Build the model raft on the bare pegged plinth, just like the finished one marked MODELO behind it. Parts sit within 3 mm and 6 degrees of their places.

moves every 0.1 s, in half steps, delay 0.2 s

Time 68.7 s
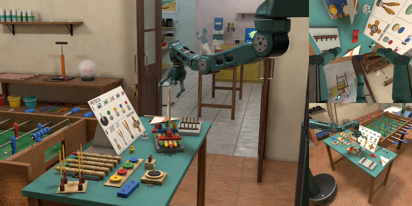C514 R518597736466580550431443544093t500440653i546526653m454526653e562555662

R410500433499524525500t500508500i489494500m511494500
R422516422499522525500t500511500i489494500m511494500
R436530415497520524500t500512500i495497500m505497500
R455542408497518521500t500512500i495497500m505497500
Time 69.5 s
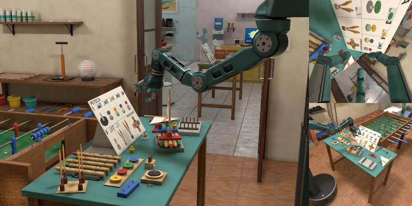C514 R488601706458567561471426561048t500465653i527515653m473516653e554574642

R515546397495510512500t500502500i504502501m496502501
R522542399495510512500t500502500
R528540399492508512500
R534536400491508511500
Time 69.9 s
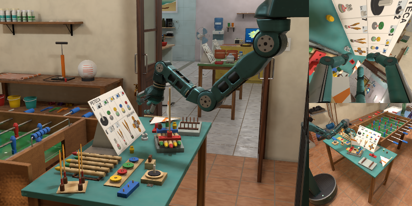C514 R489611684457564563484425564038t500470652i523513652m477513652e560591627

R535534398490508509500
R538530399488506511500
R541528399485506511500
R542524400483506508500
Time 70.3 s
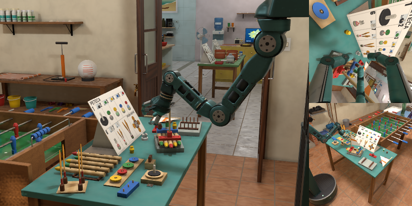C514 R496619663455564562494428570042t500470652i525515652m475515652e571603614

R542524400481506506500
R545522400480504505500
R545520400477504504500
R542518400474502501500
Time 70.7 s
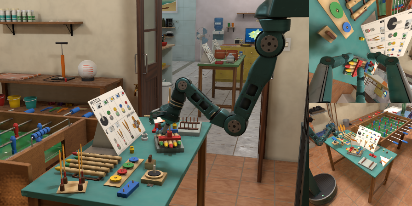C514 R505624642454568557501437578042t500470652i525515652m475515652e584609604

R541518399475502499500
R541518399475500496500
R541518399473498494500
R539518400472496490500
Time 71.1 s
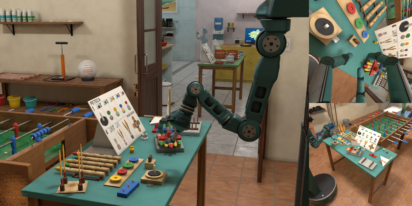C514 R515628620454577545504451587042t500470652i525515652m475515652e595612598

R539516400474496489500
R538516399475494485500
R539516397475490482500
R538516399477488480500
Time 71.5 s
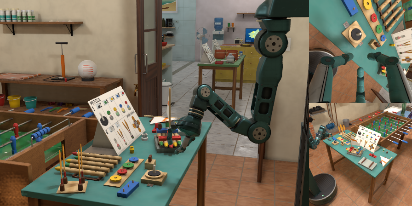C514 R524632599459586530500467595042t500470652i525515652m475515652e602613596

R538516399478486479500
R538514399481484476500
R537512397486480475500
R538512396487478474500
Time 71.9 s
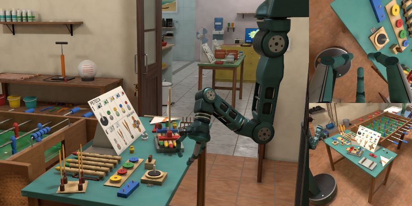C514 R533635577470594513489483598042t500470652i525515652m475515652e604613595

R539510397490476474500
R536508406491476475500
R533506414494478478500
R525504432497482481500
